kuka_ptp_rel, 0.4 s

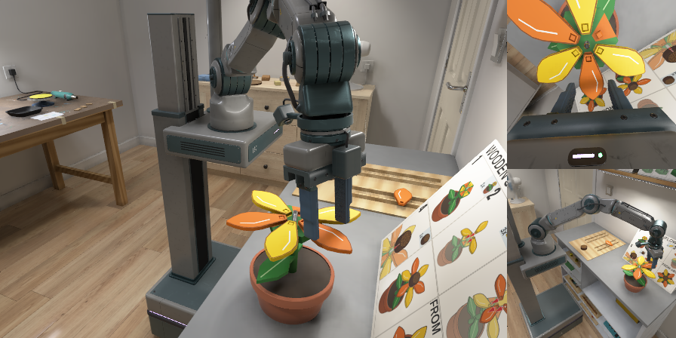R joints 43 56 -24 52 26 69 -35, 492 -557 198, 13 -6 -99, 49 87 1, 54. Torso joints 539. Base. Camera 554 -963 460, -36 84 -41, 92 40 0

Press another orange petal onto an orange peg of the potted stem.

PTP_REL {A1 -0.50, A2 -0.52, A3 -1.22, A4 2.15, A5 -3.06, A6 4.83, A7 0.09}
GRIP(0.3)
